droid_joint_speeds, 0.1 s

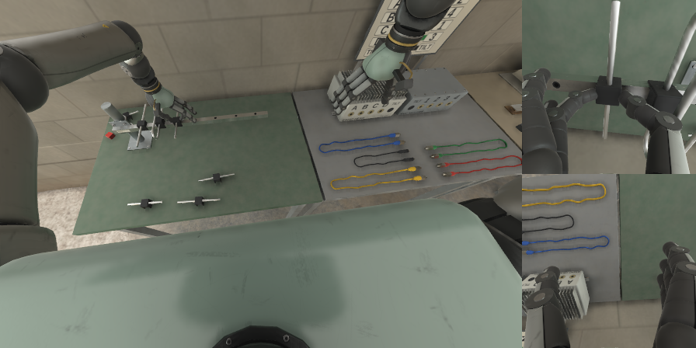R joints -31 131 35 113 -72 30 51, 470 -349 348, 1 1 -100, 0 100 1, 126, tips 0 -75 145, 23 74 147, 0 74 147, -23 74 147. L joints 97 23 -123 52 -65 27 33, 684 272 149, 2 -7 -100, 1 100 -7, 24, tips 0 21 143, 23 -78 145, 0 -21 145, -23 -78 145. Torso joints 847. Base. Camera 112 -11 703, 43 -6 -90, -14 -99 0

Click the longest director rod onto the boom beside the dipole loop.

[-0.02, 0.02, 0.00, -0.03, 0.01, 0.01, -0.01, 0.00, 0.000, 0.000, 0.000, 0.000, 0.000, 0.000, 0.000, 0.000, 0.000, 0.000, 0.000, 0.000, -0.01, -0.03, -0.02, -0.05, 0.00, 0.03, -0.02, 0.93, 0.000, 0.000, 0.000, 0.000, 0.000, 0.000, 0.000, 0.000, 0.000, 0.000, 0.000, 0.000, -0.001, 0.000, 0.000, 0.00]
